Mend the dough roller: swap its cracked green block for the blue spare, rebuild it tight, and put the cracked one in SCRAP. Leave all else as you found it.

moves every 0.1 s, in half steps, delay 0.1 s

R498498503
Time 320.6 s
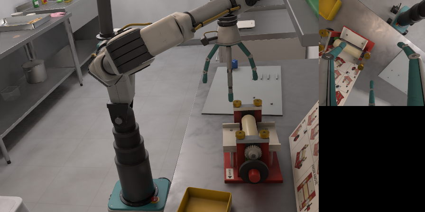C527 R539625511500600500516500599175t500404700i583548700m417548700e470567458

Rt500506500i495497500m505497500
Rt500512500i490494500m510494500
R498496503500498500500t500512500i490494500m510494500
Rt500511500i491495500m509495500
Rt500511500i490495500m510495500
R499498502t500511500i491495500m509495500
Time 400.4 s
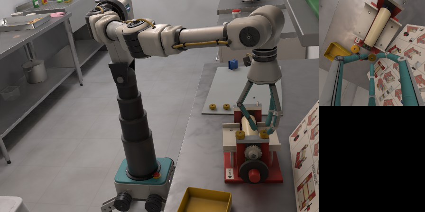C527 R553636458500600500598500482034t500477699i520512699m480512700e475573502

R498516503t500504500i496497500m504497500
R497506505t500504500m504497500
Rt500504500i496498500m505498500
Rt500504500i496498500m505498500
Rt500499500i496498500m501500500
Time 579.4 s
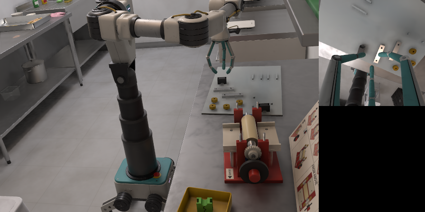C527 R549661627500600499471499404048t500470699i526515700m474515699e517585545

R498546549503474499500
R499528523
R498514511
R499502504500498500500
hold
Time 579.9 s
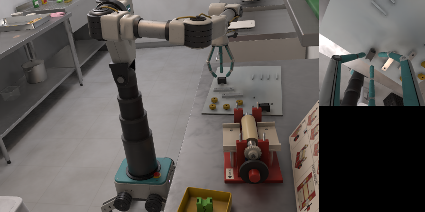C527 R549667633500600500482500402048t500470699i526515700m474515699e518589550

R499498502
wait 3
R497500501
hold
hold
R499500502
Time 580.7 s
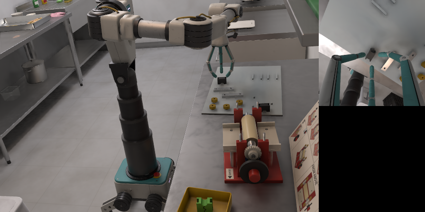C527 R549668633500600500483500402048t500470699i526515700m474515699e518589550

hold
hold
R499510502
R498520503
R498528503
R501526503
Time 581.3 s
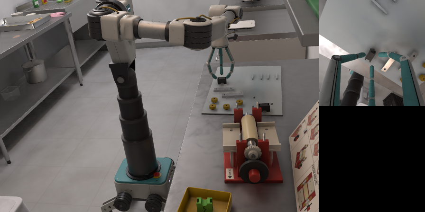C527 R549670633500600500483500402048t500470699i526515700m474515699e518591550

R499518502
hold
hold
Rt500502500i497499500m502499500
Rt500504500i496497500m504498500
Rt500504500i496497500
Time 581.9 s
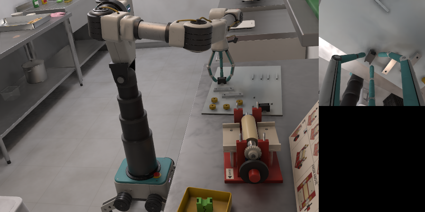C527 R549673633500600500483500402045t500471699i524514700m474515699e518592550

Rt500504500i496497500m504498500
Rt500504500i495498500m504498500
Rt500504500i495498500m504498500
Rt500504500i496498500m504498500
Rt500499500i496497500m504497500
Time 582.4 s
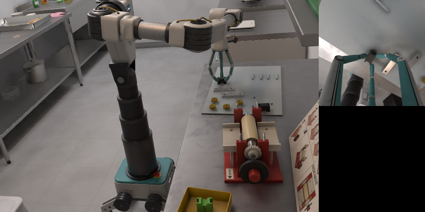C527 R549673633500600500483500402031t500477699i518511700m481512699e518592550

Ri500499500m504497500
Rm504497500
Rm504497500
Rm505497500
Rt500501500i498499499m502498499
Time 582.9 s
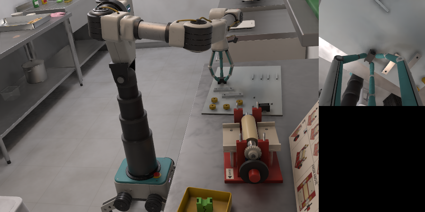C527 R549673633500600500483500402029t500475699i517510700m485509700e518592550

Rt500506498i492496497m506496497
Rt500508498i490494497m507495497
Ri493495498
Rt500507498i498496499m505494498
Rm503494498
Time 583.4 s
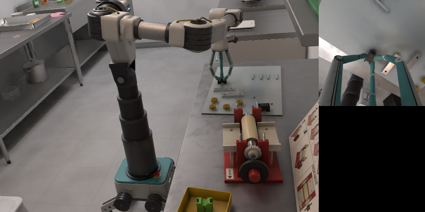C527 R549673633500600500483500402021t500476699i511508698m490508699e518592550

Rm502494498
hold
hold
R499480502i499495500m502493499
R499460494
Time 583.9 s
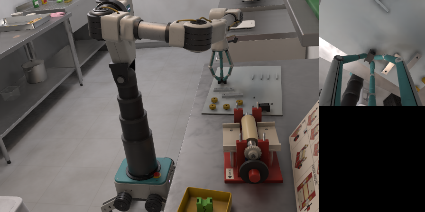C527 R549673633500600500483500402021t500476699i511508698m490508698e518592550

R499438468
R496428437
R496426408
R496428391i500495499m501493499
R495436381
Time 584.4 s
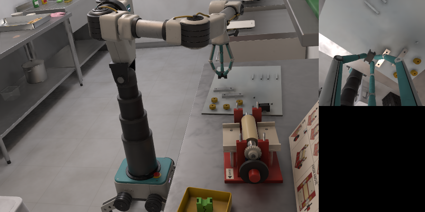C527 R549660622500600500483500402021t500476699i511507699m490507699e513584538

R493442377
R492448375e430470410
R495450374
R496454372
R494456371
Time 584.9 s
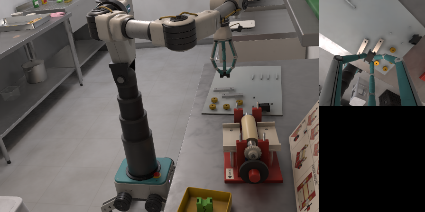C527 R548650598500600500483500402021t500475699i511507699m489507699e501579523

R494458371
R494458371
R493460370
R496462370
R494464369
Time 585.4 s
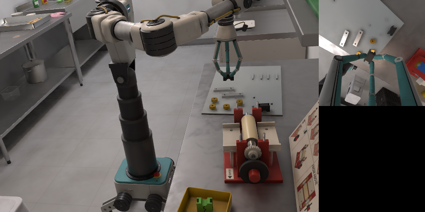C527 R548641570500600501483501402021t500475699i511507699m489507699e485576508

R496464370
R494466369e428486464
R494468369
R494468369
R494470369
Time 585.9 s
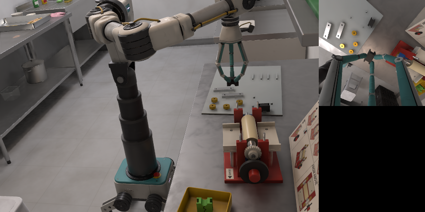C527 R547634542500600501483501402021t500475699i511507699m489507699e470574500

R495472367
R495474367498498499500
R494474369
R492476367
R495478367
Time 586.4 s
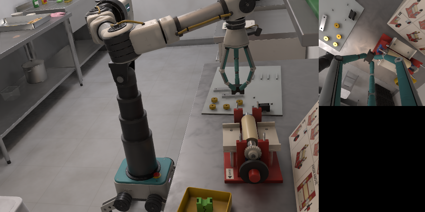C527 R546629513500600501483501401021t500475699i511507699m489507699e460573496

R493480366
R495482367
R493486366
R495492367
R494500369
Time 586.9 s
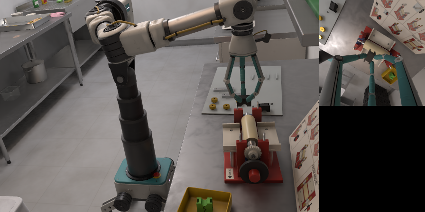C527 R545626484500600501484501401021t500475699i511507699m489507699e458572496

R494510379
R494522393
R494536426
R494546458
R497548483
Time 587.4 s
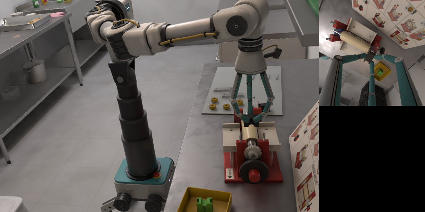C527 R545630458500600501483501401021t500475699i511507699m489507699e465572498

R498542496
R498528503
hold
hold
hold
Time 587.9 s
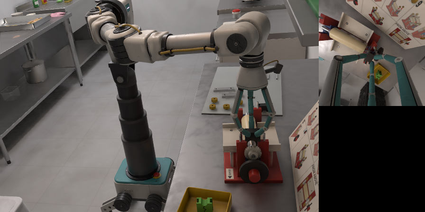C527 R544638457500600500483500401021t500475699i511507699m489507699e464575497

hold
hold
hold
R498496506
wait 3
R496500502500498500500
R496506499
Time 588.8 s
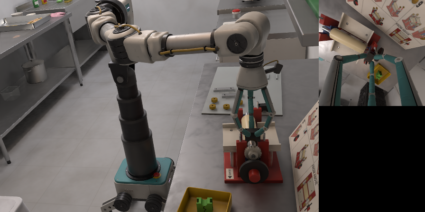C527 R545638457500600500484500401021t500475699i511507699m489507699e464575497

R496512499500498500500
R496512499500498500500
R496508502
hold
hold
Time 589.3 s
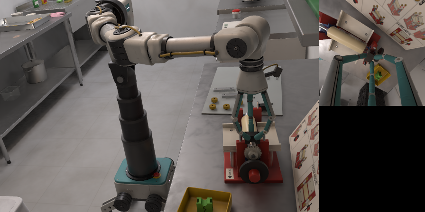C527 R544640456500600500485500401021t500475699i511507699m489507699e464576497

hold
R498506503
R498516503
R498524503
R498522503
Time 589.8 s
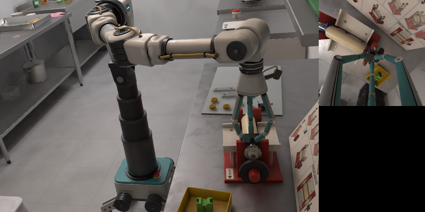C527 R544642456500600500485500401021t500475699i511507699m489507699e464576497

R497520505
R497514505
R497508505
R498502503
hold
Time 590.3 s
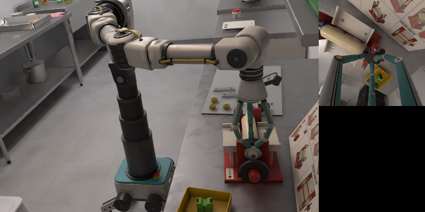C527 R544646457500600500485500401021t500475699i511507698m489507699e463578497

Ri501495499m502494498
hold
hold
hold
hold
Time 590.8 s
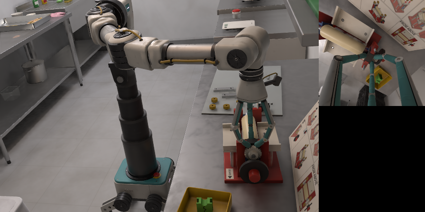C527 R544646456500600500485500401021t500475699i512507698m490507699e463578497

Rt500504499i500498499m501497499
Rt500499500i500500501m500500501
Ri501500500m499500500
Rt500499500i502501500m498501500
Rt500499500i503501500m498501500
R499494504t500498500i503502500m497501500
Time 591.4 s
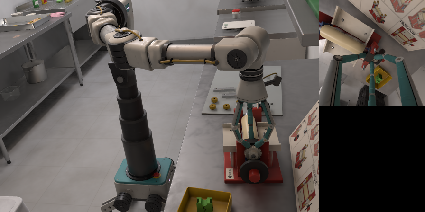C527 R544646456500600500485500401025t500473699i513508698m488508699e463578497

R499480504t500492500i511506501m489506500
R498460503t500493500i511506501m487507500
R497440505t500497500i509505501
R496428509t500502500
R500426529t500504500
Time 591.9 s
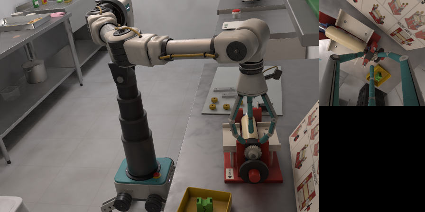C527 R544639457500600500485500401049t500466699i525515699m475515699e464575497

R505432554
R509444588
R514458613
R517474629
R523486635
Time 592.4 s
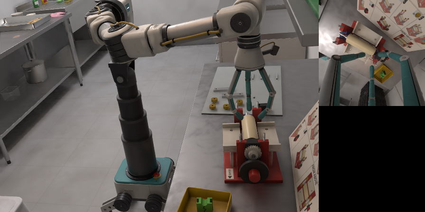C527 R546628471500600500485500401047t500469699i526515699m474515699e461573497

R526496638
R529502637
R533508635
R537514633e537494513
R541520630e545492518
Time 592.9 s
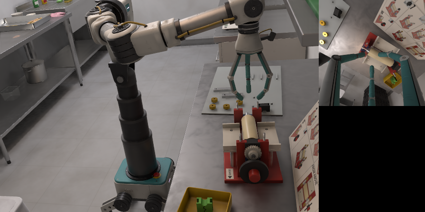C527 R553629502500600499485499401047t500469699i526515699m474515699e466574498

R543524627
R546530626
R548536623
R549542621
R551548618
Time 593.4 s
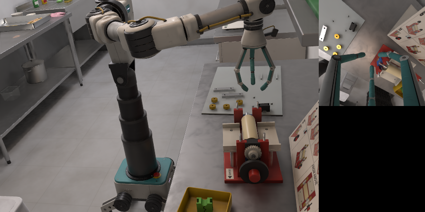C527 R563636527500600500485500401047t500469699i526515699m474515699e478574504

R552556614
R553564608
R552576599
R547586589
R539594572501498498500
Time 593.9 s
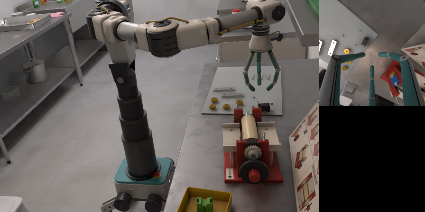C527 R574649547500600500485500401047t500469699i526515699m474515699e491579512

R528596552
R517580533
R508560517
R502534508
hold
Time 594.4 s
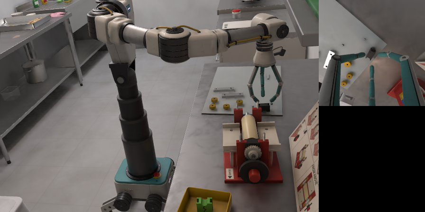C527 R579666556500600500486500401047t500469699i526515699m474515699e498587519

hold
hold
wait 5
R497508501
R497520501
R497528501
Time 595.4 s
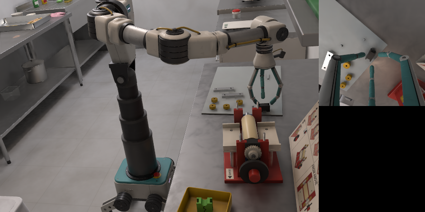C527 R579668556500600500486501401047t500469699i526515699m474515699e498589519

R499526502
R501516503
hold
hold
Rt500502500i498499500m501499500
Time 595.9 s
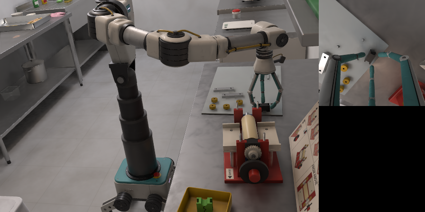C527 R579673556500600500486500401047t500469699i526515699m474515699e498591520

Rt500504500i496498500m503498500
Rt500504500i496498500
Rt500504500i496498500m503498500
Rt500504500i496498500m503498500
Rt500504500i496498500m503498500
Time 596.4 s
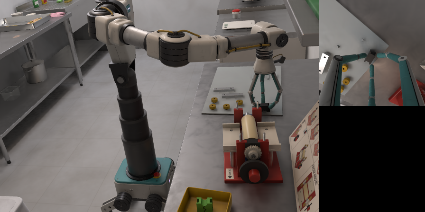C527 R579673556500600500486500401037t500475699i521512699m478513699e498591520

Rt500504500i496498500m503498500
Rt500499500i496497500m503498500
Rt500499500i500499500m503498501
Ri501500500m503498501
Rm504498500
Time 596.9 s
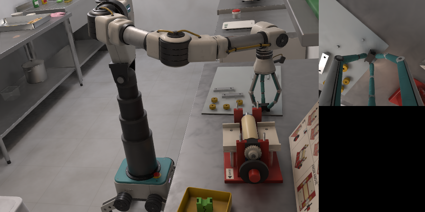C527 R579673556500600500486500401031t500476699i517510700m482510700e498591520

Rm505497500
Rt500502500i497498499m503498499
Rt500507498i492495497m506496497
Rt500508498i491494497m506495497
Rt500508498
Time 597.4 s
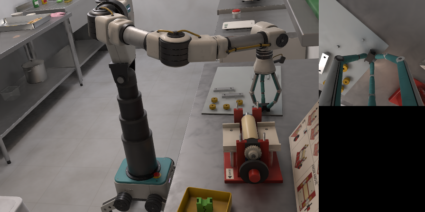C527 R579673556500600500486500401025t500477699i514509698m487509699e498591520

Rt500508498i497496499m504494498
Rt500507499i495496499m506495498
hold
hold
hold
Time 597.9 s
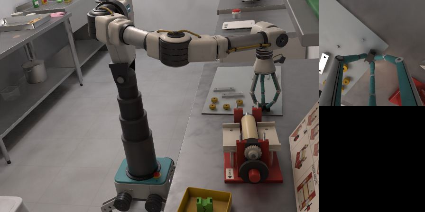C527 R579673556500600500486500401021t500477700i511509698m489509698e498591520

R497480501
R495460497
R487434479e488464482
R476418460e472460470
R466406439499502502500e459456461
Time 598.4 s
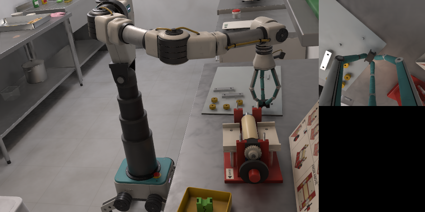C527 R578664553500600500486500401021t500477700i510509698m490509698e495586517

R458404426
R453406418
R451408415
R449410411500500500500
R448416408
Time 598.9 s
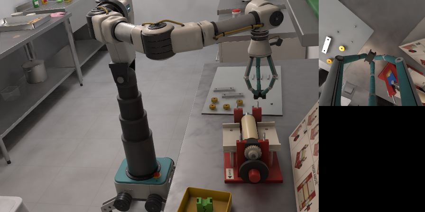C527 R569647537500600500485500401021t500477700i510509698m490509698e486579509

R446420404
R446424404
R444430403
R444440403
R449462411
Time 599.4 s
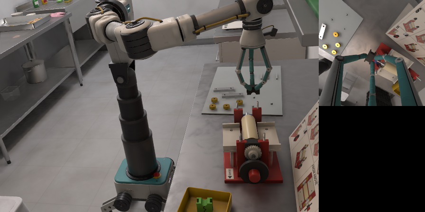C527 R558631517500600500485500401021t500477700i510509698m490509698e473574501

R458484426
R472514452
R485536476
R494546491
R497542501
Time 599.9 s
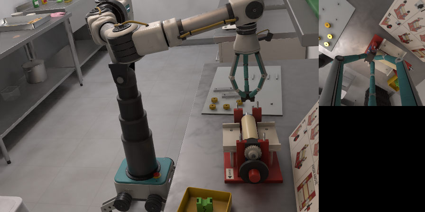C527 R552633504500600500485500401021t500477700i510509698m490509698e464574497

R498528503
hold
hold
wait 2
R498502503
R498508503498496499500
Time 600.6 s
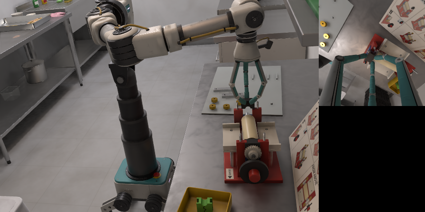C527 R552637504500600500485500401021t500477700i510509698m490509698e463576497

R498514503
R498514503
hold
R498504503
hold
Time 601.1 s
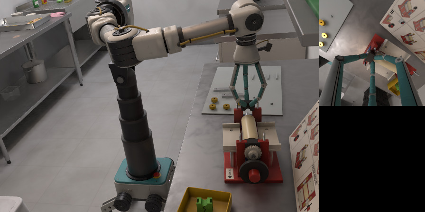C527 R552640504500600500487500401020t500477700i510509698m491509698e463577497

hold
Rt500507498m501495499
hold
R496504502
R496514502
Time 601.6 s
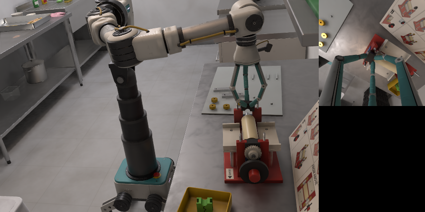C527 R552640504500600500487500401020t500477699i510509698m491509698e463577497

R498522503e498500499
R499524502i499495499m502495499e500504500
R499520502500500500500
R499518502
R499514502
